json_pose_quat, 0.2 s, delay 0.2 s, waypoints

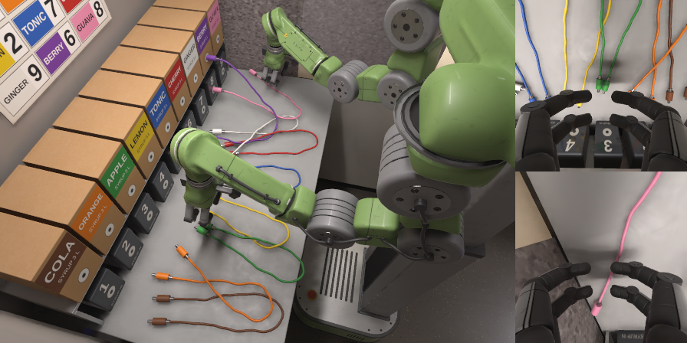R 456 -465 900, 3 -17 -99, 25 96 -15, 25, tips 19 -20 131, 18 20 131, -18 20 130, -18 -20 131. L 480 179 998, 10 0 -99, 0 100 0, 24, tips 18 20 131, 18 -20 131, -18 -20 131, -18 20 131. Base. Camera 221 503 1721, 19 -53 -83, -96 -27 -4
{"right": {"position": [0.456, -0.465, 0.900], "rotation": [0.027, 0.125, 0.988, -0.081], "gripper": 0.025, "thumb": [0.019, -0.020, 0.131], "index": [0.018, 0.020, 0.131], "middle": [-0.018, 0.020, 0.130], "ring": [-0.018, -0.020, 0.131]}, "left": {"position": [0.480, 0.179, 0.998], "rotation": [0.052, 0.002, 0.999, -0.002], "gripper": 0.024, "thumb": [0.018, 0.020, 0.131], "index": [0.018, -0.020, 0.131], "middle": [-0.018, -0.020, 0.131], "ring": [-0.018, 0.020, 0.131]}, "base": [0.000, 0.000, 0.000]}

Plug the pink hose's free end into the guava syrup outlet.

{"right": {"position": [0.470, -0.460, 0.909], "rotation": [0.067, 0.223, 0.972, -0.042], "gripper": 0.016, "thumb": [0.019, -0.015, 0.129], "index": [0.018, 0.013, 0.128], "middle": [-0.018, 0.013, 0.127], "ring": [-0.018, -0.012, 0.128]}, "left": {"rotation": [0.051, 0.006, 0.999, -0.002], "thumb": [0.018, 0.021, 0.130], "index": [0.018, -0.019, 0.130], "middle": [-0.018, -0.019, 0.130], "ring": [-0.018, 0.020, 0.130]}, "base": [0.001, 0.000, 0.000]}
